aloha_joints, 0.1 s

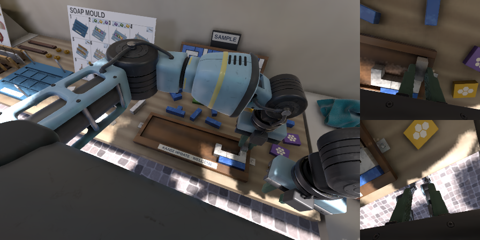R joints 115 46 -95 140 86 -87 -73, 323 -166 934, 1 -1 -100, -23 -97 0, 30. L joints 112 -2 -95 81 -92 85 84, 453 -93 908, 0 0 -100, 1 -100 0, 18. Torso joints 426. Base. Head 21 53. Camera 173 27 1327, 56 21 -80, 36 -93 0
[1.962, -0.042, -1.661, 1.416, -1.598, 1.476, 1.469, 0.17, 2.008, 0.811, -1.652, 2.439, 1.509, -1.524, -1.279, 0.28, 0.426, 0.000, 0.000, 0.000, 0.366, 0.926]

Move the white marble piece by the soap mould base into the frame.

[1.953, -0.044, -1.668, 1.413, -1.606, 1.468, 1.468, 0.09, 2.008, 0.810, -1.652, 2.439, 1.509, -1.524, -1.278, 0.28, 0.426, 0.000, 0.000, 0.000, 0.365, 0.926]
